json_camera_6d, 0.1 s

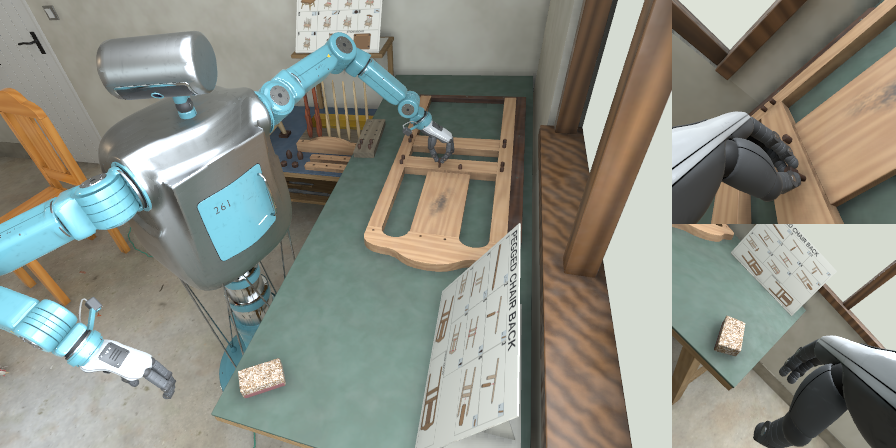R -361 314 829, 13 75 65, 96 7 -27, 64, tips 15 7 124, 21 86 125, 5 86 125. L 358 -226 1466, 12 75 65, -97 -4 23, 4, tips 16 -38 124, 23 -55 125, 7 -57 125. Base. Camera 896, -13 -75 -65
{"right": {"position": [-0.361, 0.314, 0.829], "rotation": [0.245, -0.663, 0.708, 0.961, 0.072, -0.266], "gripper": 0.064, "thumb": [0.015, 0.007, 0.124], "index": [0.021, 0.086, 0.125], "middle": [0.005, 0.086, 0.125]}, "left": {"position": [0.358, -0.226, 1.466], "rotation": [-0.197, 0.662, -0.724, -0.973, -0.042, 0.226], "gripper": 0.004, "thumb": [0.016, -0.038, 0.124], "index": [0.023, -0.055, 0.125], "middle": [0.007, -0.057, 0.125]}, "base": [0.000, 0.000, 0.000]}

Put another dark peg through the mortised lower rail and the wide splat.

{"right": {"position": [-0.361, 0.314, 0.829], "rotation": [0.245, -0.663, 0.708, 0.961, 0.072, -0.266], "gripper": 0.064, "thumb": [0.015, 0.007, 0.124], "index": [0.021, 0.087, 0.125], "middle": [0.005, 0.087, 0.125]}, "left": {"position": [0.359, -0.215, 1.475], "rotation": [-0.197, 0.662, -0.723, -0.973, -0.043, 0.227], "gripper": 0.000, "thumb": [0.017, -0.052, 0.119], "index": [0.022, -0.049, 0.122], "middle": [0.006, -0.049, 0.121]}, "base": [0.000, 0.000, 0.000]}
